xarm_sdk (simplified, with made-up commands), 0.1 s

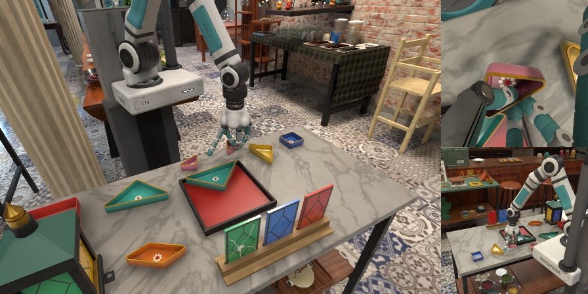R 451 147 68, 1 0 -100, 99 17 1, 1, tips 0 -7 145, 100 -33 140, 6 7 147, -5 7 147, -100 -33 140. Camera 1005 -320 540, -68 49 -55, 60 80 -4
arm.set_servo_cartesian([450.8, 147.0, 67.8, 179.5, -0.1, 99.9])
arm.set_gripper_position(7)
arm.move_thumb(0.0, -7.5, 144.7)
arm.move_index(100.5, -32.6, 139.7)
arm.move_middle(5.7, 7.5, 147.1)
arm.move_ring(-5.2, 7.4, 147.5)
arm.move_little(-100.5, -32.5, 139.7)

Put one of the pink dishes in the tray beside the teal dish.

arm.set_servo_cartesian([469.8, 139.3, 84.3, 179.6, 0.0, 114.6])
arm.set_gripper_position(161)
arm.move_thumb(0.0, 22.0, 120.2)
arm.move_index(100.3, -32.5, 139.9)
arm.move_middle(-13.2, -18.4, 120.7)
arm.move_ring(13.8, -19.4, 120.0)
arm.move_little(-100.3, -32.5, 139.9)
